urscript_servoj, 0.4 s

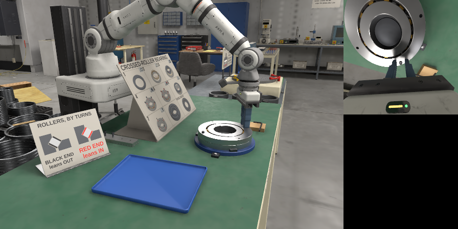R joints -4 59 72 0 48 147, 723 45 62, 0 0 -100, -59 80 0, 22. Torso joints 603. Base. Camera 1012 -834 389, -54 78 -31, 83 56 -1
servoj([-0.0673, 1.0359, 1.2648, 0.0044, 0.8414, 2.5688])
rq_move(204)
set_torso([0.603])
set_base([0.000, 0.000, 0.0000])

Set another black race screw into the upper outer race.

servoj([-0.0680, 1.0379, 1.2607, 0.0022, 0.8456, 1.9332])
